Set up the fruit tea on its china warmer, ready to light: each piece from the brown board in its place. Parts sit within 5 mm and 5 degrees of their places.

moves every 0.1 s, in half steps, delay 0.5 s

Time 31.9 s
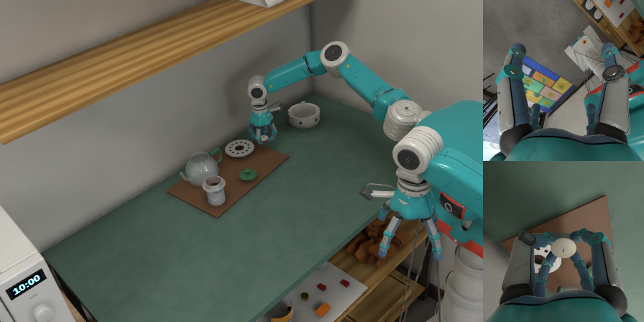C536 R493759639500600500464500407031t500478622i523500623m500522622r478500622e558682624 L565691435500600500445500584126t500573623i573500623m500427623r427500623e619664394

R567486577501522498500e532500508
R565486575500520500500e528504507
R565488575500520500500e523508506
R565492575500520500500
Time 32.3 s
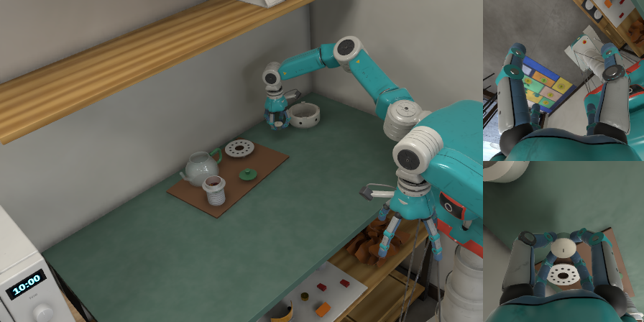C536 R507757656500600500450500413031t500478622i523500623m500522622r478500622e569681629 L565691435500600500445500584126t500573623i573500623m500427623r427500623e619664394

R559500567500518500500
R549508554503516500500
R532516536503510500500
R518518519500506500500
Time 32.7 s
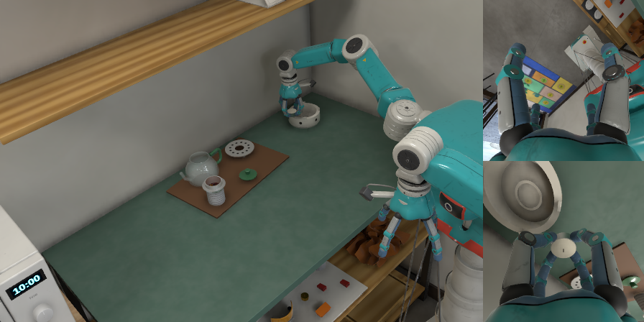C536 R522754673500600500437499422031t500478622i523500623m500522622r478500622e577681631 L565691435500600500445500584126t500573623i573500623m500427623r427500623e619664394

R505510507500504500500
R500502503
hold
hold
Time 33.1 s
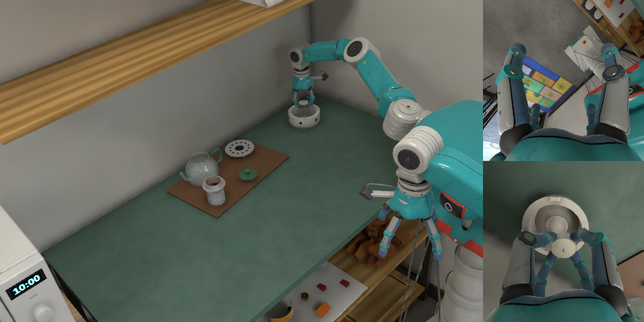C536 R534755686500600500427500431031t500478622i523500623m500522622r478500622e579684632 L565691435500600500445500584126t500573623i573500623m500427623r427500623e619664394

hold
hold
hold
R495510503
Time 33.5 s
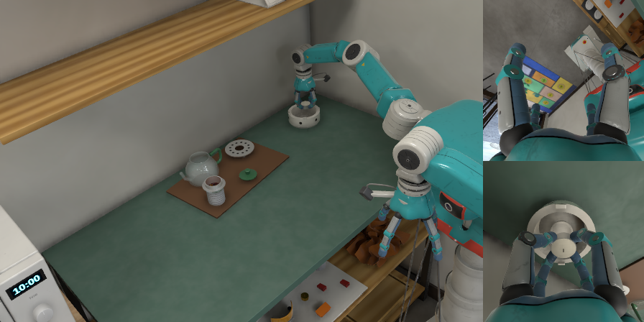C536 R535758688500600500426500433031t500478622i523500623m500522622r478500622e578686633 L565691435500600500445500584126t500573623i573500623m500427623r427500623e619664394

R489520507
R489530507
R496540505
R499542502
